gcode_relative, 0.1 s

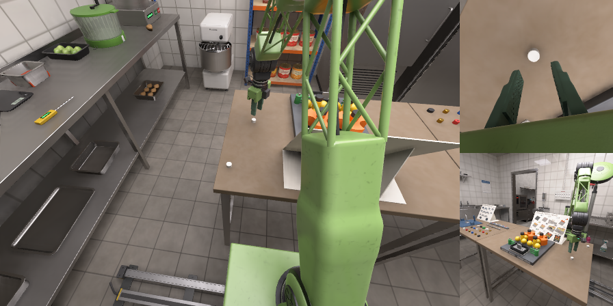R 750 177 64, 0 -1 -100, 86 -50 0, 43. Base. Camera 16 205 622, 64 9 -77, 13 -99 0

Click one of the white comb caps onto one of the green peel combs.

G91 G1 X-0.6 Y1.3 Z-3.6
